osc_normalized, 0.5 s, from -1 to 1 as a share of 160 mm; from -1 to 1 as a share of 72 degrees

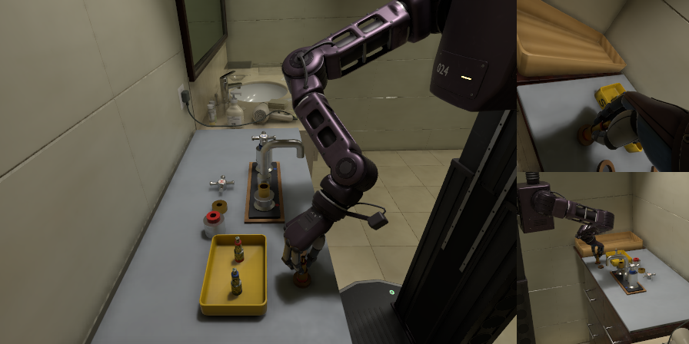R 403 132 880, 0 0 -100, 95 33 0, 8, tips 13 29 105, 20 49 106, 6 50 105, -8 34 52, -18 33 47. Base. Camera 504 477 1321, -5 -84 -54, -100 8 -3

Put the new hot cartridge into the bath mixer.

[0.127, -0.471, 0.289, -0.022, 0.057, 0.005, 1.00, 0.000, 0.000, 0.000, -0.002, -0.007, -0.001, 0.000, 0.000, 0.000, 0.000, 0.006, -0.006, 0.000, 0.000, 0.000, 0.000, 0.000, 0.000]
